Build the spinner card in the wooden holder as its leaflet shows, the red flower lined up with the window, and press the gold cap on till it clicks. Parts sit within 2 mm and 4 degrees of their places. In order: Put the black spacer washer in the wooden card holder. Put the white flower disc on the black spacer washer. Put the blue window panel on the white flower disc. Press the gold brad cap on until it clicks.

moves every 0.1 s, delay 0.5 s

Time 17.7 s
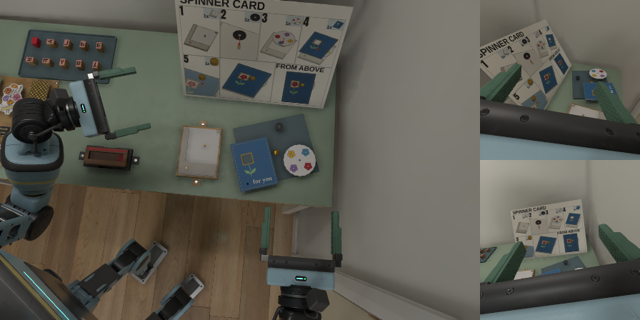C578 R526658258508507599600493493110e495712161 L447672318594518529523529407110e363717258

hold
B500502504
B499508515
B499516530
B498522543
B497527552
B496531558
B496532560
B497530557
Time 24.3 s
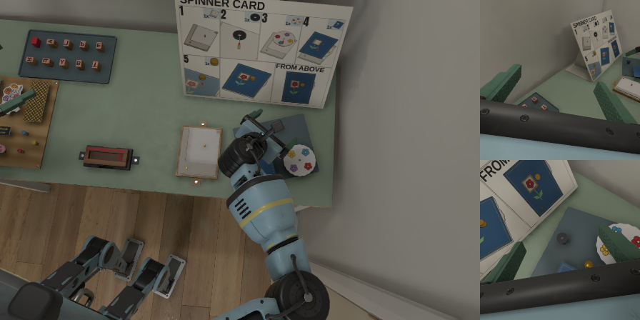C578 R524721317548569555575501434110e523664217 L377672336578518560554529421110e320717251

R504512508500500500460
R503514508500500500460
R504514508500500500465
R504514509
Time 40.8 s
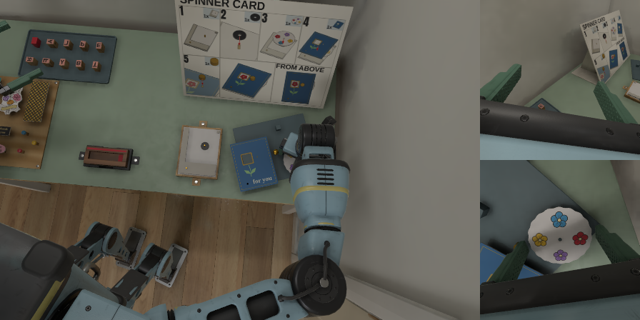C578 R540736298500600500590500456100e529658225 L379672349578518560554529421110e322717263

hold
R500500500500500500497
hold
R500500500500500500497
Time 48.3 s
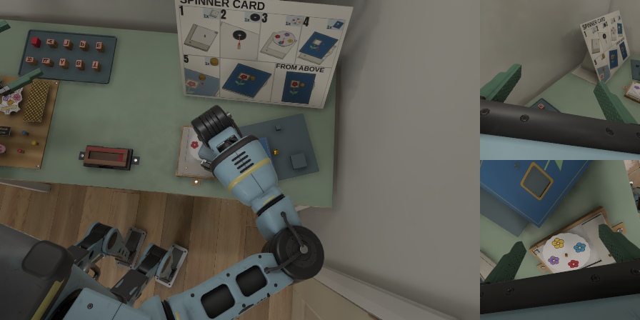C578 R485729303500600500470500405110e523665236 L379672349578518560554529421110e322717263

R514500496502467494500
R515499497504468491500
R514499498507469490500
R513498498510470489500
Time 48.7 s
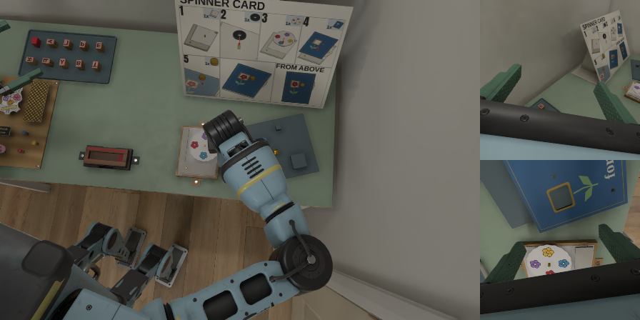C578 R491729300500600500523500403110e526662232 L379672349578518560554529421110e322717263

R513498499512470489500
R511499498514470491500
R509499496515470493500
R509499495516470494500
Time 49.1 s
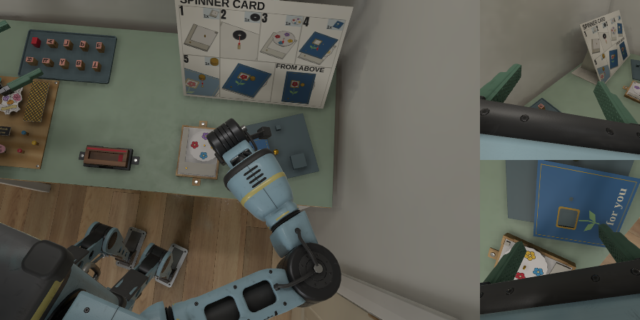C578 R497729299509599507562500421110e527659229 L379672349578518560554529421110e322717263

R509499494516470496500
R509500494516472498500
R508502495515474499500
R507504496512479501500
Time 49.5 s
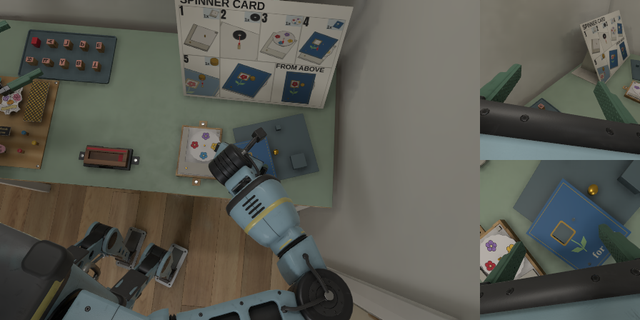C578 R503729298514592536593500463110e532655214 L379672349578518560554529421110e322717263

R505504497508484502500
R503504498505491501500
R502504499503496500500
R501503500
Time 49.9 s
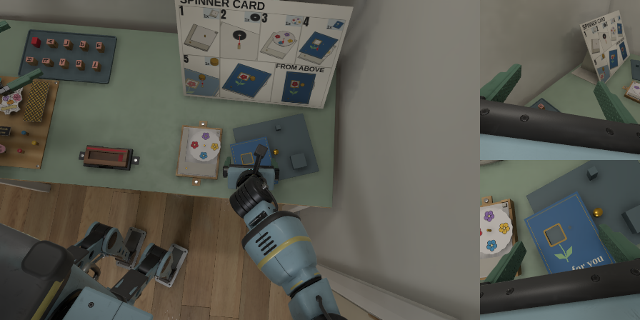C578 R506728295500582557600500500110e533651201 L379672349578518560554529421110e322717263

hold
hold
hold
R499501500
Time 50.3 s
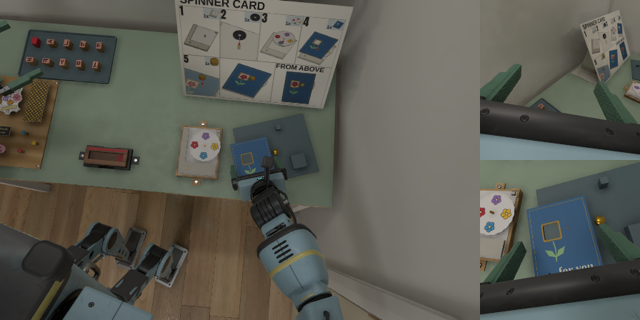C578 R508730294486575565598500521110e533649195 L379672349578518560554529421110e322717263

R499502500
R500504500
R500505500
R500506500
R500506500
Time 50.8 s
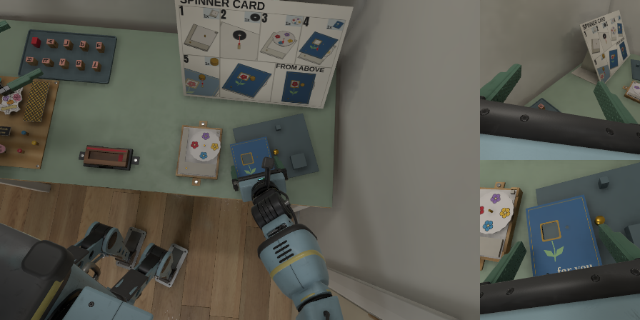C578 R508731294486574565598499521110e533649195 L379672349578518560554529421110e322717263

R500505500
R500503500
hold
hold
